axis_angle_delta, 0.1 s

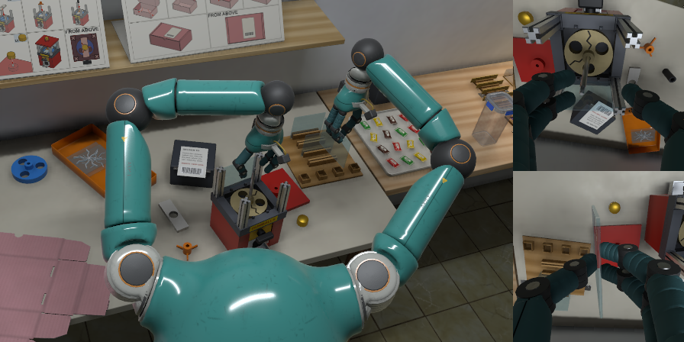R 535 -228 293, -3 6 -100, -52 85 7, 0, tips 0 -8 145, 12 7 146, -12 7 146. L 408 -14 282, 12 7 -99, -51 86 0, 43, tips 0 31 145, 12 -29 146, -12 -30 147. Base. Camera -631 142 1318, 70 -11 -70, -3 -99 12

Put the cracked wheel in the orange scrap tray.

right position: 0.0 0.0 0.0; thumb: 0.0 1.5 -0.7; index: 0.0 -1.1 -0.5; middle: 0.0 -1.4 -0.7
left position: 0.0 -1.9 0.0; rotation: -0.70 -0.71 0.07 0.4; gripper: 4.3; thumb: 0.0 0.0 0.0; index: 0.0 0.0 0.0; middle: 0.0 0.0 0.0
base: 0.0 0.0 0.0
